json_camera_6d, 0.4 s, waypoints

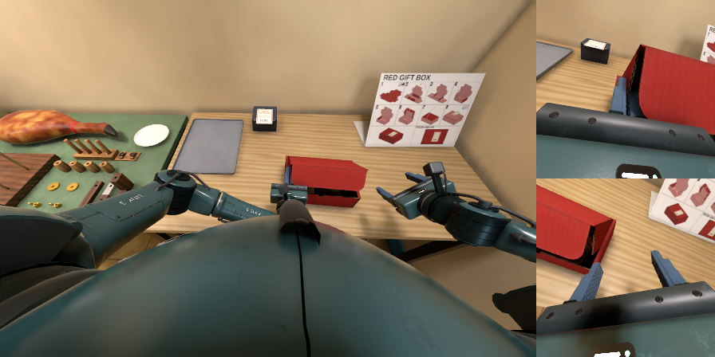R 364 16 511, 2 -31 95, 85 -50 -17, 76. L 74 -25 618, 10 -78 61, 99 8 -7, 2. Base. Head 7 55. Camera 605, 0 -58 -81
{"right": {"position": [0.364, 0.016, 0.511], "rotation": [-0.526, -0.812, -0.251, 0.850, -0.497, -0.174], "gripper": 0.076}, "left": {"position": [0.074, -0.025, 0.618], "rotation": [-0.009, -0.616, -0.787, 0.995, 0.075, -0.070], "gripper": 0.002}, "base": [0.000, 0.000, 0.000], "head": [0.122, 0.952]}

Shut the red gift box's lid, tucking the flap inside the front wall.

{"right": {"position": [0.336, -0.008, 0.487], "rotation": [-0.798, -0.602, 0.040, 0.602, -0.798, 0.002], "gripper": 0.076}, "left": {"position": [0.074, -0.025, 0.617], "rotation": [-0.017, -0.611, -0.791, 0.994, 0.075, -0.079], "gripper": 0.000}, "base": [0.000, 0.000, 0.000], "head": [0.122, 0.952]}
